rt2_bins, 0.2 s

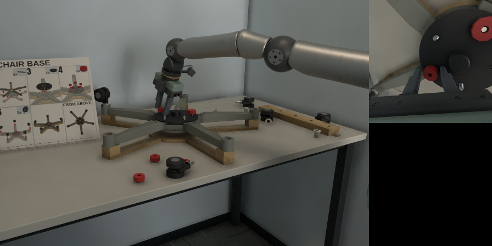R 848 -11 89, 30 0 -95, -92 24 -30, 39. Camera 75 974 427, 54 -79 -30, -82 -57 1

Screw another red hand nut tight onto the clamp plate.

0 128 128 128 103 133 204 165
